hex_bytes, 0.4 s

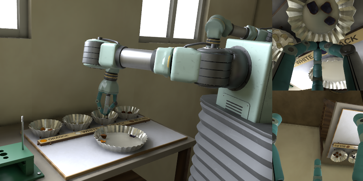R 346 209 1183, 0 100 0, -95 0 -32, 142, tips 0 -82 147, 71 41 147, -71 41 147. L -106 392 1134, -10 99 -5, 80 11 60, 6, tips 0 12 145, 8 -5 145, -9 -5 145. Base. Camera 468, 2 24 97, 100 -9 0

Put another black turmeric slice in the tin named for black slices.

8008008008008008000008008008008008008008008008009308409BC8A17E9919FFF8008008007F380D7F3800800800800800800
